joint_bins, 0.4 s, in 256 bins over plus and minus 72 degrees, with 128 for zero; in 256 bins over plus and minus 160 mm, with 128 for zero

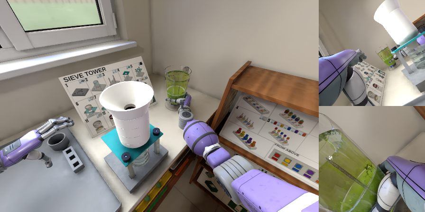R joints 59 16 -14 57 112 25 -2, 750 -321 77, 96 25 -10, 25 -97 0, 96, tips 14 -31 112, 21 103 125, 4 91 125, -12 93 122. L joints 41 40 -1 91 115 -62 -72, 528 214 120, 35 -61 -71, -36 61 -71, 96, tips 16 36 106, 21 -130 107, 4 -131 108, -13 -131 105. Torso joints 396. Base. Head -18 39. Camera 179 -26 506, 74 -24 -63, -31 -95 0

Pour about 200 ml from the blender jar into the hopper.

127 129 129 133 136 129 119 255 128 129 128 128 126 128 128 127 128 128 128 128 128 128 128 128 128 128 128 255 128 128 128 128 128 128 128 128 128 128 128 128 128 128 128 128 128 128
